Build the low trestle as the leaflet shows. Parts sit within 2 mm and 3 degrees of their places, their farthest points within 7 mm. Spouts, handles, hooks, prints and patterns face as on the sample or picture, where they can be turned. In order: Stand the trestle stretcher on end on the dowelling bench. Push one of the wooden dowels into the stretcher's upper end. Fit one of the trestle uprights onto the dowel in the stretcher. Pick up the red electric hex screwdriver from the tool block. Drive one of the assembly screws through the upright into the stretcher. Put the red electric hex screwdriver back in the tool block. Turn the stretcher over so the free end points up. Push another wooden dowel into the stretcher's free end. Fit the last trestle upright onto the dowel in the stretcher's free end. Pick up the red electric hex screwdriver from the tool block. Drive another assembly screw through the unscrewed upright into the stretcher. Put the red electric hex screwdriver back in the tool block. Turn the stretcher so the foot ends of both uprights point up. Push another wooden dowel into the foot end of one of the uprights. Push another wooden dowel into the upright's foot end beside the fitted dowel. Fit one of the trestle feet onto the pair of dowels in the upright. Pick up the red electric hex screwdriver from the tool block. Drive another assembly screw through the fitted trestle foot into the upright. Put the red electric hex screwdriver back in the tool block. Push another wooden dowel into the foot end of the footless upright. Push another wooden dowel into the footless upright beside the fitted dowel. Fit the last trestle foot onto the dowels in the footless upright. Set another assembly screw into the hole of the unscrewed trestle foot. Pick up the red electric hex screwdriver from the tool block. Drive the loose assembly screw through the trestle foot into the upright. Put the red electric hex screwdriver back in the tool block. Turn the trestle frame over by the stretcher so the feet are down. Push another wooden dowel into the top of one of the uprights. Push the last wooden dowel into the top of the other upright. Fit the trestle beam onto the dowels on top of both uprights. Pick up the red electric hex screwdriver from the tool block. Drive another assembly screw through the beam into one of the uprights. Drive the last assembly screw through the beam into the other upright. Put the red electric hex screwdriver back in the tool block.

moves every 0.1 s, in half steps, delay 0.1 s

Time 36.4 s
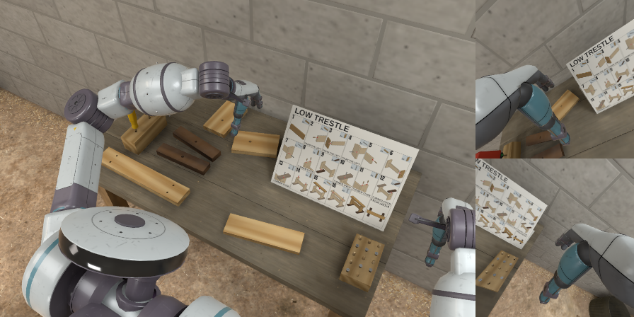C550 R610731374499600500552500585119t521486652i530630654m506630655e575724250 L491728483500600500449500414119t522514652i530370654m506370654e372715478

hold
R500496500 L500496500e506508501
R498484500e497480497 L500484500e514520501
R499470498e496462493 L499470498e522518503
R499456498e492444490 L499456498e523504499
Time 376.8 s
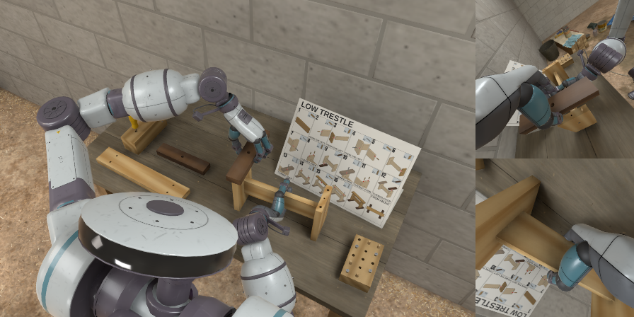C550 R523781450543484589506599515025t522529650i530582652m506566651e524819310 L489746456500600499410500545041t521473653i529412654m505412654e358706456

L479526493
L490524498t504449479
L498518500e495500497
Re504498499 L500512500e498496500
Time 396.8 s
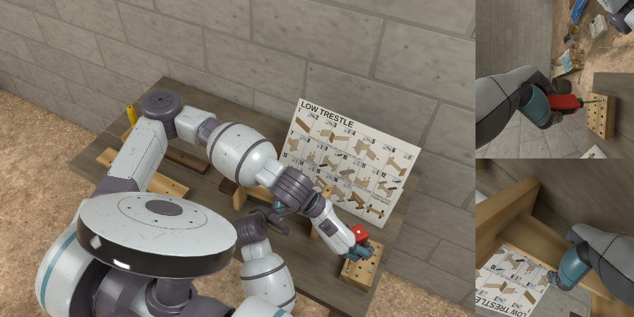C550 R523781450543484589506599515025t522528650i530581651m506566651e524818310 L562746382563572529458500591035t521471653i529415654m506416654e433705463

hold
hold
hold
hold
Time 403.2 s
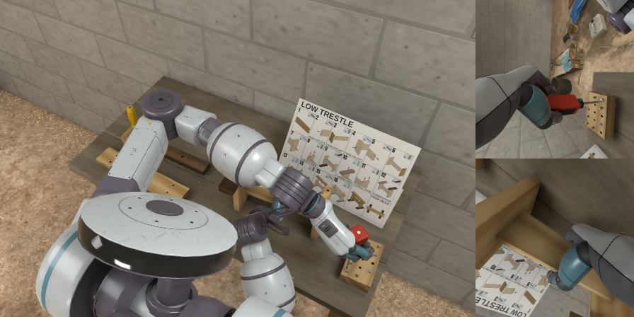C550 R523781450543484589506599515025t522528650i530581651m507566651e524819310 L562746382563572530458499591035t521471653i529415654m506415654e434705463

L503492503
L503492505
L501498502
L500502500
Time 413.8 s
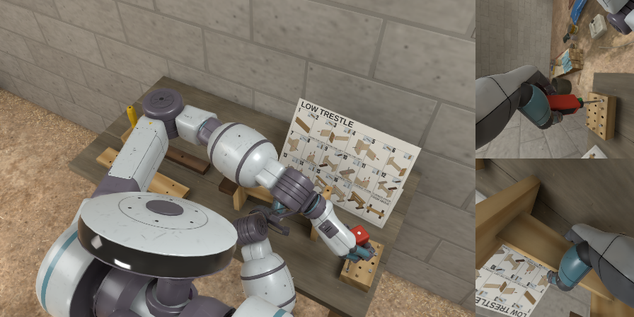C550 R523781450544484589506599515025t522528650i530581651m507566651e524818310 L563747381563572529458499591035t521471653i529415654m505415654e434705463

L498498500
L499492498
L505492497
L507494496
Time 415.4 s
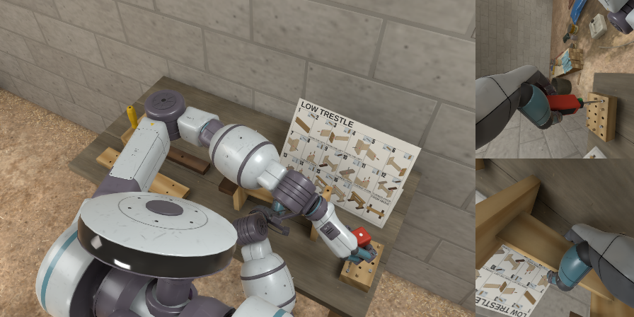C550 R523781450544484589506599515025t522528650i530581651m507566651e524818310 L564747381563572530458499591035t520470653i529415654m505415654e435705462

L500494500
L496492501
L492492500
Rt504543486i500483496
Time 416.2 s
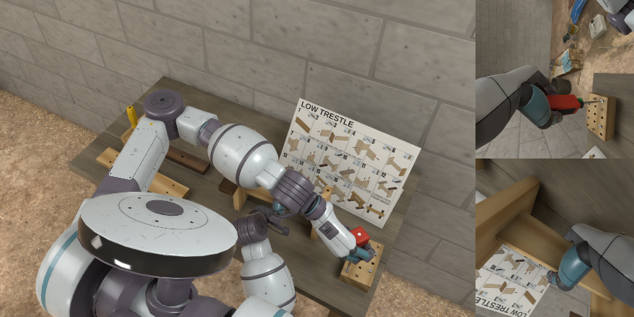C550 R523781450544484589506599515024t522528650i531581651m507566651e524818310 L563747381563572529458499591035t521470653i529415654m505415654e434706463

L500494500
L506492501
L508492502
L504496501
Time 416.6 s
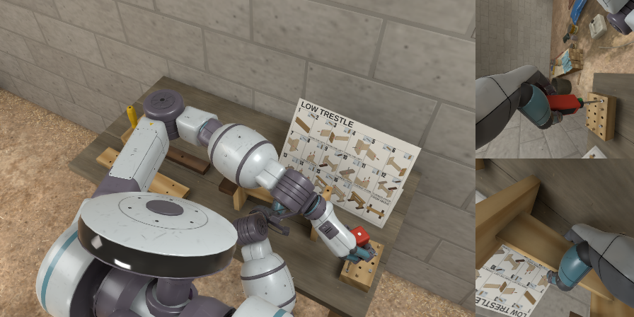C550 R523781450544484589506599515024t522528650i531581651m507566651e524818310 L563746381563572529458499591035t521470653i529415654m505415654e435705463

L500502500
L500508500
L500510500
L498504500
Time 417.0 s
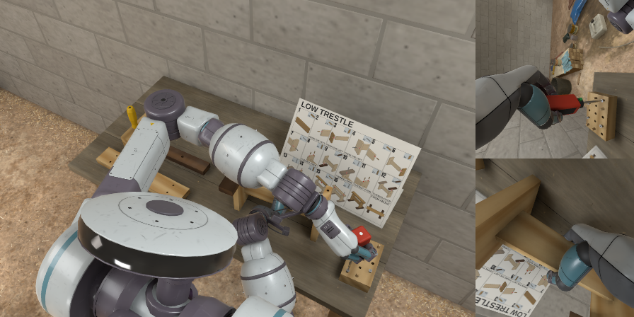C550 R523781450543484589506599515024t522528650i531581651m507566651e524818310 L564747381563572529458499591035t521470653i529415654m505415654e435706462

L498502500
hold
hold
hold
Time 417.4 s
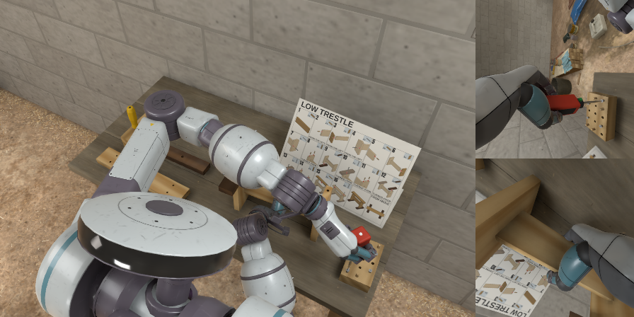C550 R523781450544484589506599515024t522528650i531581651m507566651e524818310 L564747381563572529458499591035t520470653i529415654m505415654e435706463

hold
hold
L500488500
L501474502e500474500
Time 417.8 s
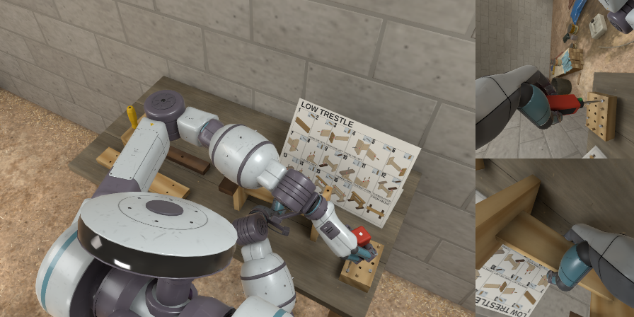C550 R523781450543484589506599515024t522528650i531581651m507566651e524818310 L563747381563572529458499591035t521470653i529415654m505415654e435705463

L505462505500498500500e505468497
L512460509500492500500e506474499
L529470523500482500500e520482494
L548478538500474500500
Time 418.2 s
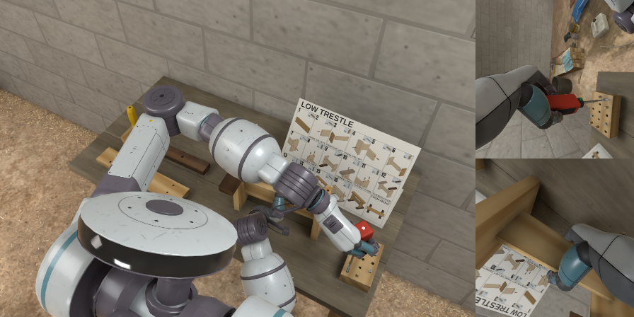C550 R523781450543484589506599515024t522528650i531581651m507566651e524818310 L566740383561573532454499589035t521471653i529415654m505416654e437700462

L559482545501468502500
L559486547502466500500
L548496538502472500500
L534510529502480500500
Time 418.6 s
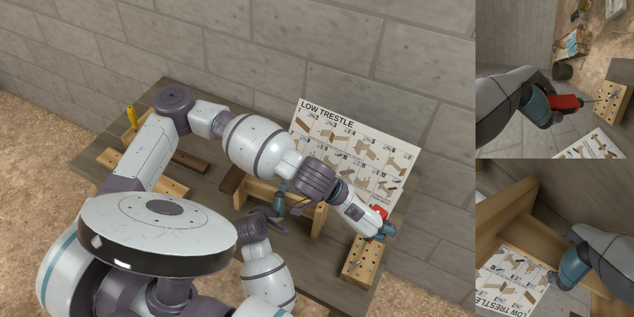C550 R523781450544484589506599515024t522528650i531581651m507566651e524818310 L579737394549574546433498575035t522471653i529415654m505416654e446699459

L517520514502488499500e515512495
L503524503e504514499
L499516498e500510500
hold
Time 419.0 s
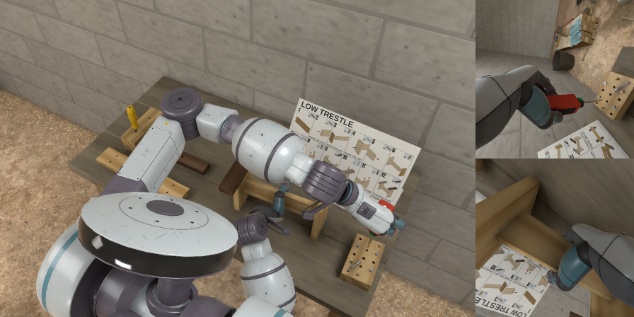C550 R523781450544484589506599515024t522528650i531581651m507566651e524818310 L581742397547573549429498571035t522471653i529415654m505416654e449702458

hold
hold
L498498500
L498498500498500501500
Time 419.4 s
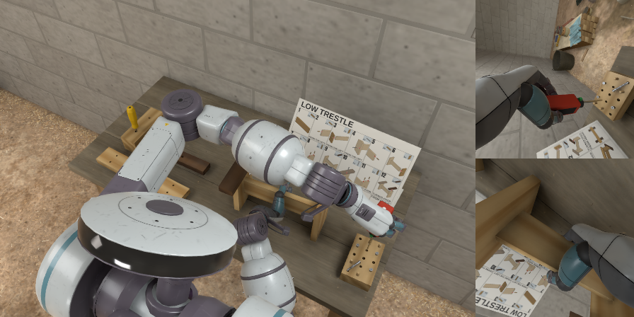C550 R523781450543484589506599515024t522528650i531581651m507566651e524818310 L581742396547573549430498571035t522471653i529415654m505416654e449702458

hold
L500498500500500500500
hold
hold
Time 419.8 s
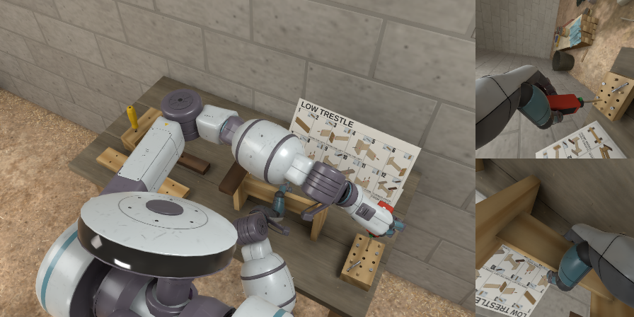C550 R523781450543484589506599515024t522528650i531581651m507566651e524818310 L581742397547574548430498571035t522471653i529415654m505416654e448702458

L492500508
L483504521
L479508528
L479510526
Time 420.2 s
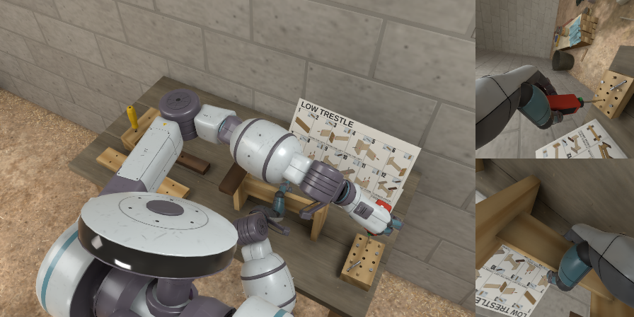C550 R523781450544484589506599515024t522528650i531581651m507566651e524818310 L579743400547574549430498571035t522471653i529415654m505416654e444703460

L486512517
L492516508
L498514501
L500510498
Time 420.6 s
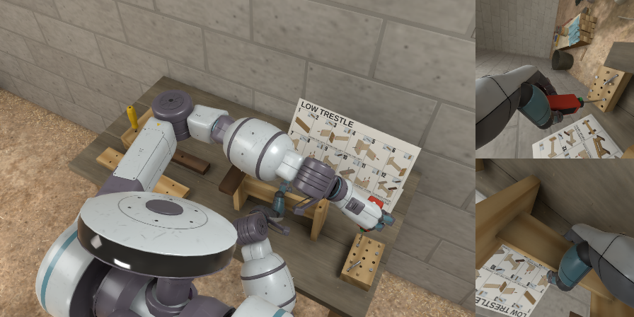C550 R523781450543484589506599515024t522528650i531581651m507566651e524818310 L576746403547574548430498571035t522471653i529415654m505416654e441705461

Lt504450479m502517493
L498504500
hold
hold
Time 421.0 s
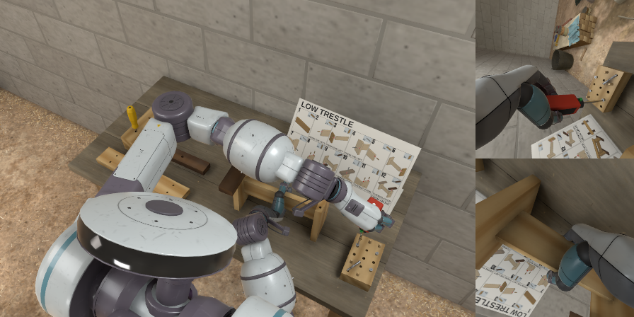C550 R523781450543484589506599515024t522528650i531581651m507566651e524818310 L576746403547574549430498571035t521471653i529415654m507415654e441706461

hold
hold
hold
hold
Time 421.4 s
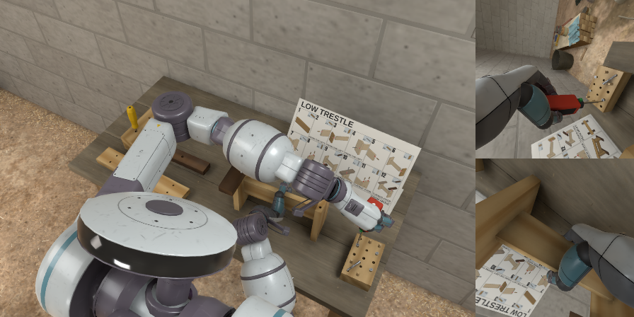C550 R523781450544484589506599515024t522528650i531581651m507566651e524818310 L576746403547574548430499571035t520470653i529415654m507415654e441706461

hold
hold
hold
hold
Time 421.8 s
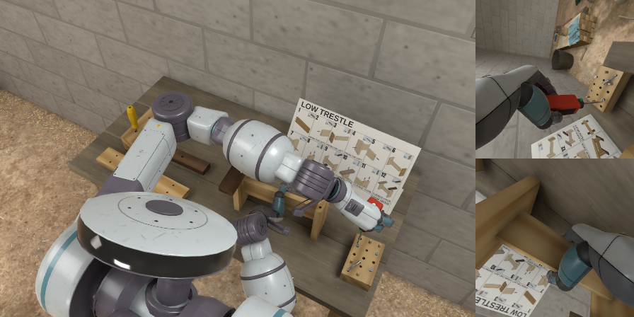C550 R523781450543484589506599515024t522528650i531581651m507566651e524818310 L576746403547574549429499571035t520470653i529415654m507415654e441706461

Rt505543486i499484496
hold
hold
hold
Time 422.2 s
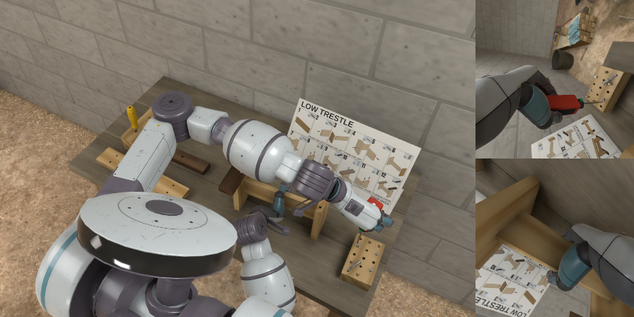C550 R523781450543484589506599515024t523528650i530580651m507566651e524818310 L576746403547574549429499571035t520470653i529415654m507415654e441706461

hold
hold
L500498500t507451479m500518493
L500494500
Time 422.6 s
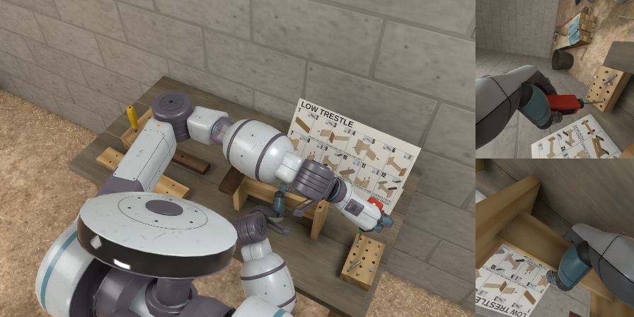C550 R523781450543484589507599515024t523528650i530580651m507566651e524818310 L576746403547574549429498571035t520470653i529415654m507415654e441705461

L499492496
L498492493
hold
L499500498
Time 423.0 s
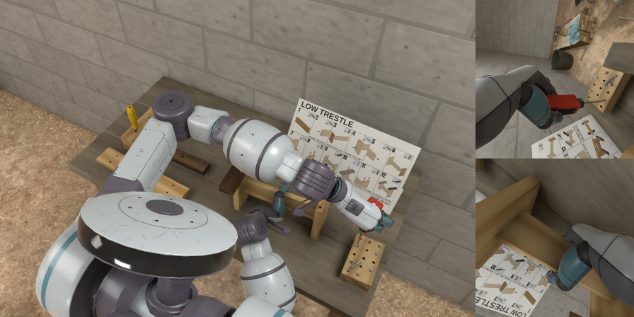C550 R523781450543484589507599515024t523528650i530580651m507566651e524818310 L576745402547574548430498571035t521471653i529415654m506415654e441705461

L498506500
L498510500
hold
L500502498
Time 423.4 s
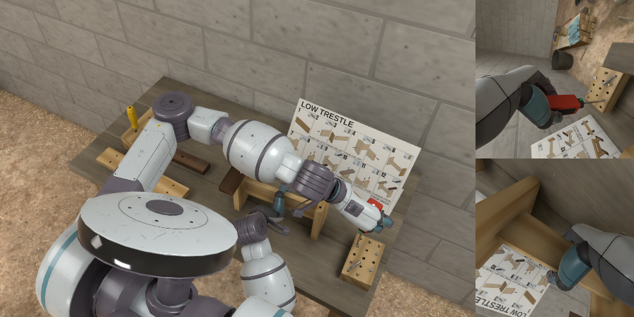C550 R523781450543484589507599515024t523528650i530580651m507566651e524818310 L576746402547574549430498571035t521471653i529415654m506415654e441706461

hold
hold
hold
hold
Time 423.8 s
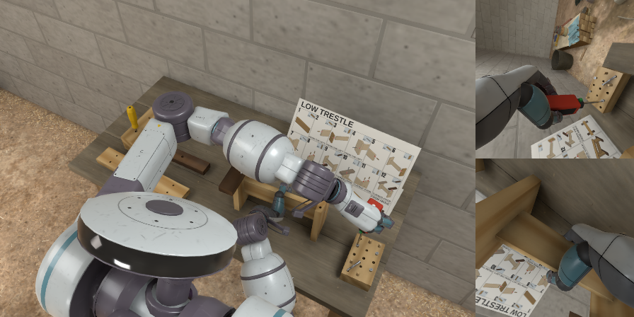C550 R523781450543484589507599515024t523528650i530580651m507566651e524818310 L576746402547574549430498571035t521471653i529415654m506415654e441706461

hold
hold
L500498500
L500494502e498490501
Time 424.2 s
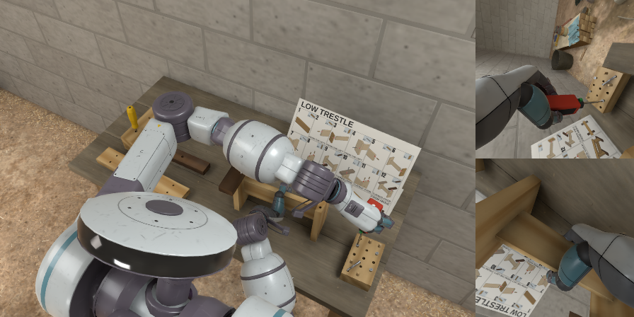C550 R523781450543484589507599515024t523528650i530580651m507566651e524818310 L576746402547574549429498571035t521471653i529415654m506415654e441706461

Rt503543486i499486497m500490495 L498492500e498488501
L496492499
hold
Ri500485497m500492497 L498500500
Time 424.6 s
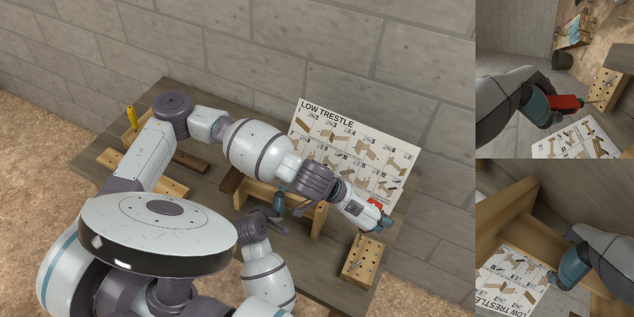C550 R523781450543484589507599515024t523528650i530580651m507565650e524818310 L575745402547574548430498571035t521471653i529415654m506415654e441704461

L500506498
L500510498
L498500500
L498492500
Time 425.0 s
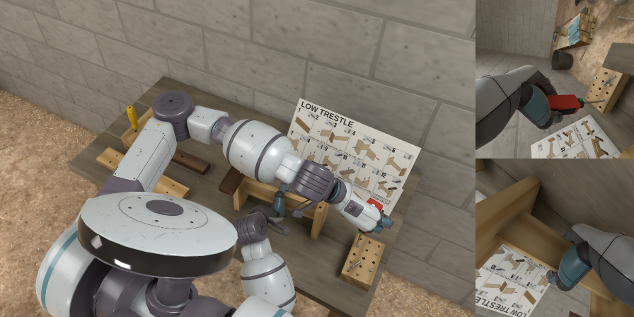C550 R523781450543484589507599515024t523528650i531581651m507565650e524818310 L575746402547574548430498571035t521471653i529415654m506415654e441705461

L504490501
L506492501
L504498501
L500502500
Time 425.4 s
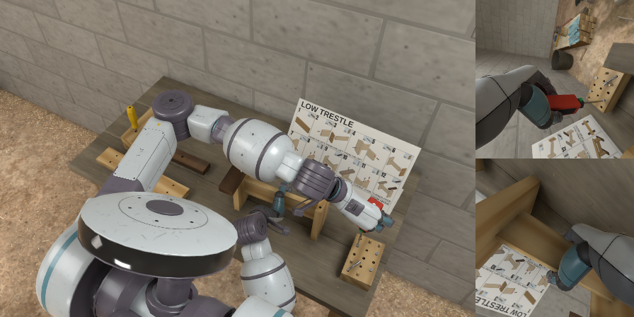C550 R523781450543484589506599515024t523528650i531581651m507565650e524818310 L576745402547574548430498571035t521471653i529415654m506415654e442704461

L499508498
L499508498
hold
L500502500
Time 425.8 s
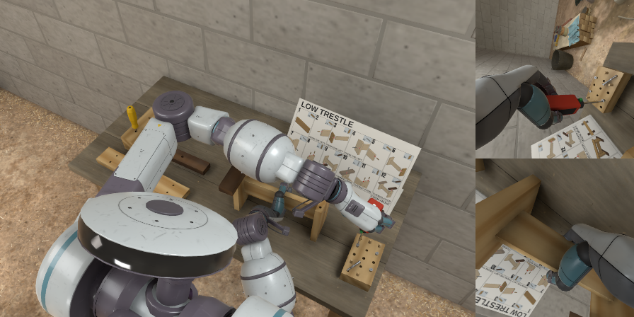C550 R523781450543484589507599515024t523528650i531581651m507565650e524818310 L576746402547574549430498571035t521471653i529415654m506415654e442705461

hold
hold
hold
Rt502543486m500493498
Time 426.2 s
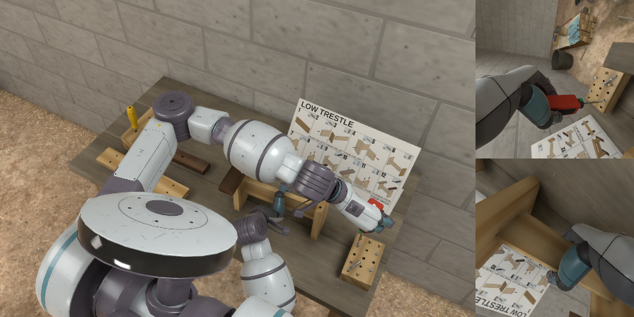C550 R523781450543484589507599515024t523528650i531581651m507565650e524818310 L576746402547574549430498571035t521471653i529415654m506415654e442705461

L500500500
L500496500t508450479
L498492501
L496490501
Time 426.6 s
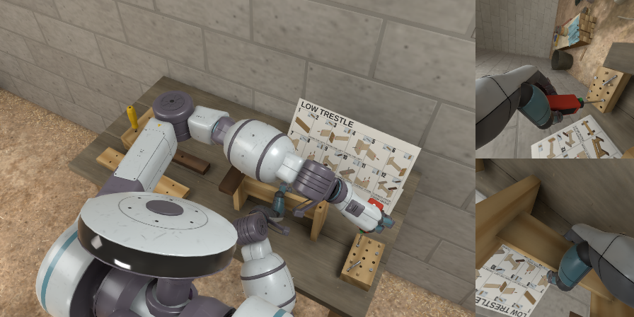C550 R523781450544484589506599515024t522528650i531581651m507566651e524818310 L576746402547574548430498571035t522471653i529415654m506416654e441705461

L494494501
hold
L500504500
L500508498
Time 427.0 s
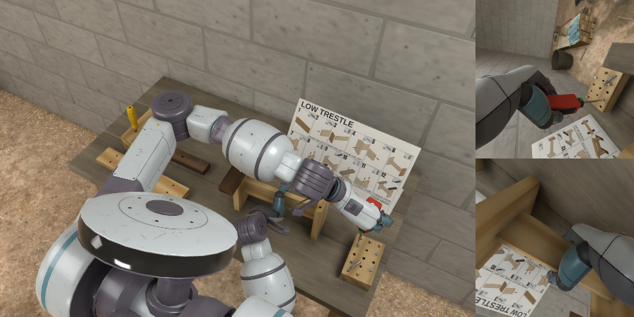C550 R523781450544484589506599515024t522528650i531581651m507566651e524818310 L575746402547574548430498571035t522471653i529415654m506416654e441705461

hold
L498496500
L500490498
L503488497
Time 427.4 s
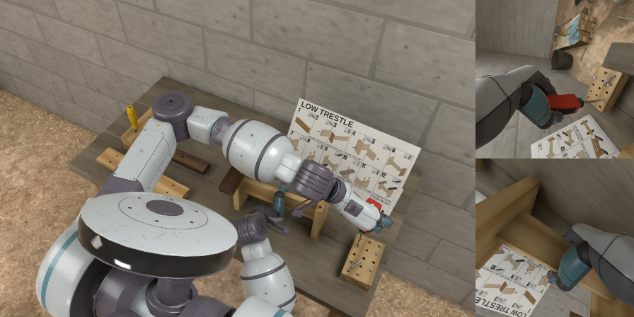C550 R523781450544484589506599515024t522528650i531581651m507566651e524818310 L575746402547574548430498571035t522471653i529415654m506416654e441705461

L503494495
L503500497
L500506498
L498508500
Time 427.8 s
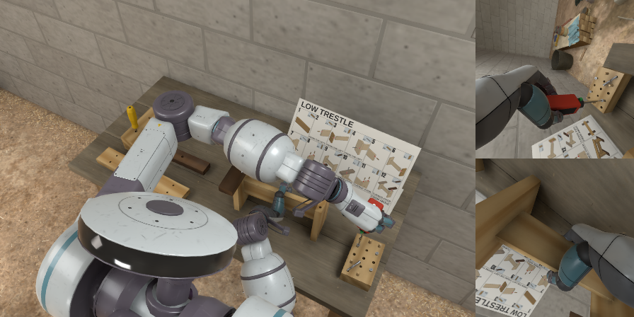C550 R523781450544484589506599515024t522528650i531581651m507566651e524818310 L576746402547574549430498571035t522471653i529415654m506416654e442705461

L498506500
hold
L500498500
Lt505450479
hold
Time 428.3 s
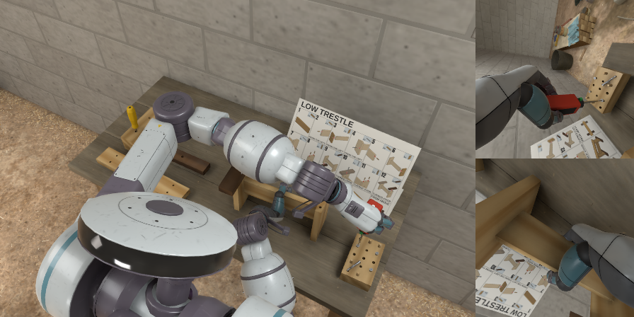C550 R523781450544484589506599515024t522528650i531581651m507566651e524818310 L576747402547574549430498571035t522471653i529415654m506416654e442706461

hold
L499486498e500486500
L499472498e500476500
L498460500e500472500
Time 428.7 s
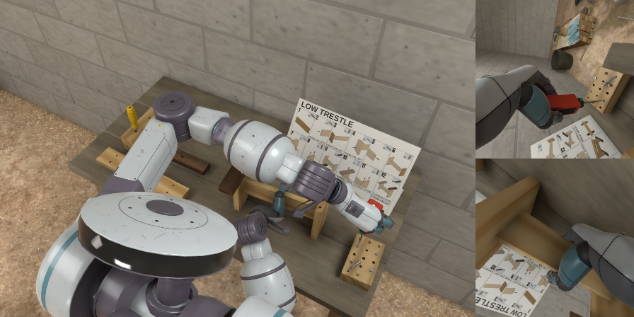C550 R523781450544484589506599515024t522528650i531581651m507566651e524818310 L576745402547574548430498571035t522471653i529415654m506416654e442703461

L500458500e500472500
L500454500e500470500
L500450500e500466498
L498454500e499466498
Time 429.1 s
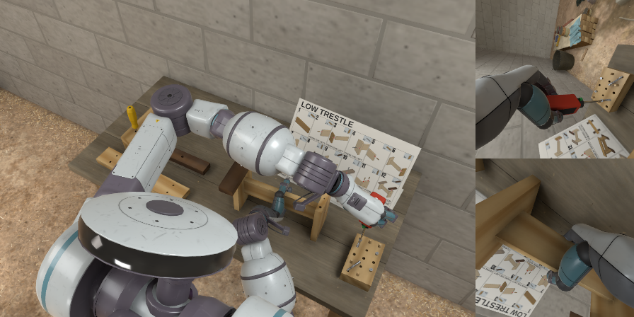C550 R523781450543484589506599515024t522528650i531581651m507566651e524819310 L576736402547574548430498571035t522471653i529415654m506416654e442697461

L498456500
L499476498
hold
hold
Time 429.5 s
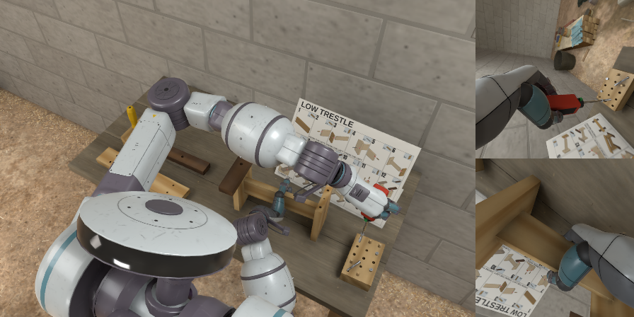C550 R523781450544484589506599515024t522528650i531581651m507566651e524818310 L576729402547574548430498571035t522471653i529415654m506416654e442693460

hold
hold
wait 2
L498480501
L493458504
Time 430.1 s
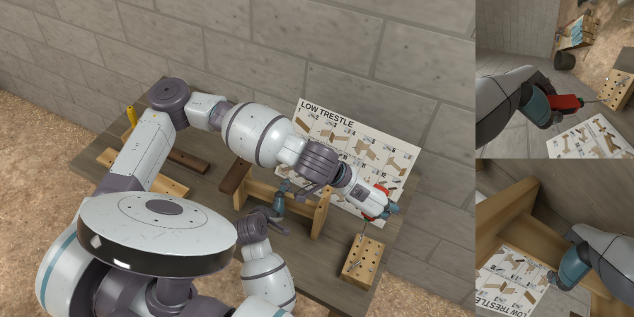C550 R523781450544484589506599515024t522528650i531581651m507566651e524818310 L576729402547574548430498571035t522471653i529415654m506416654e441692460

L479436511
L462426520
L453418526e447452508
Re501502502 L450416529e441452506
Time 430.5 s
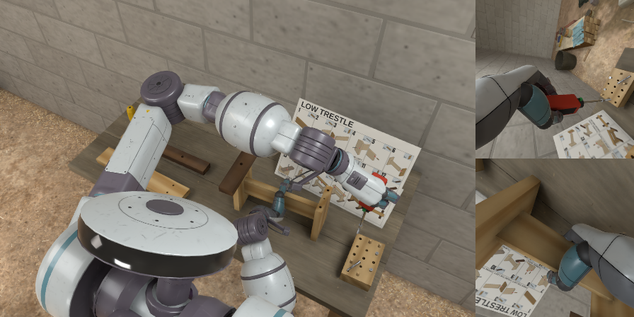C550 R523781450543484589506599515024t522528650i531581651m507566651e524818310 L569713406547574548430498571035t522471653i529415654m506416654e433684461

L447416533e437458505
L445420534500500500500e437466504
L438428536e431474504
L431436541e421478504
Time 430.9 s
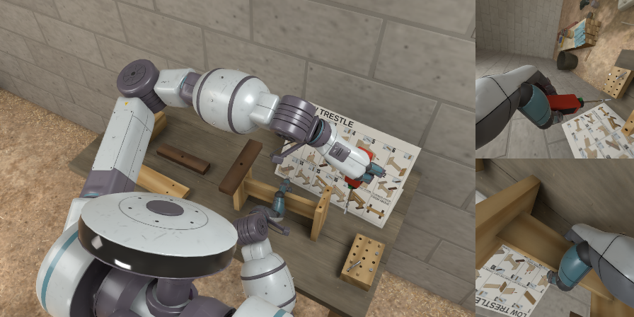C550 R523781450543484589506599515024t522528650i531581651m507566651e524819310 L559698412548574548430499571035t522471653i529415654m506416654e419677462

L423450545500500500500
L418462550
L414476551
L411488553e400520499
